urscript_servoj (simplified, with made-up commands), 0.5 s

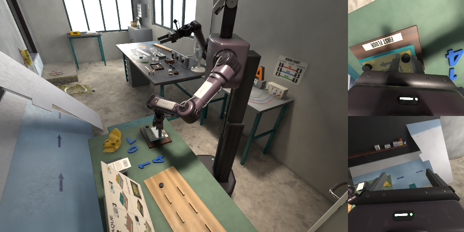R joints -12 59 61 144 -73 -9 -73, 451 -313 588, 93 23 -29, 23 -97 -2, 110. L joints 45 32 -70 83 -77 -36 135, 432 135 70, 0 0 -100, -8 100 0, 33. Torso joints 887. Base. Camera 334 1091 878, 0 -82 -57, -100 -2 2
right: servoj([-0.2031, 1.0255, 1.0636, 2.5168, -1.2752, -0.1556, -1.2686])
right: rq_move(0)
left: servoj([0.7797, 0.5506, -1.2234, 1.4533, -1.3472, -0.6299, 2.3591])
left: rq_move(179)
set_torso([0.887])
set_base([0.000, 0.000, 0.0000])

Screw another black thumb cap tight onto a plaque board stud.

left: servoj([0.7809, 0.5483, -1.2235, 1.4507, -1.3495, -0.6306, 2.3651])
left: rq_move(223)
set_base([0.000, 0.000, -0.0002])
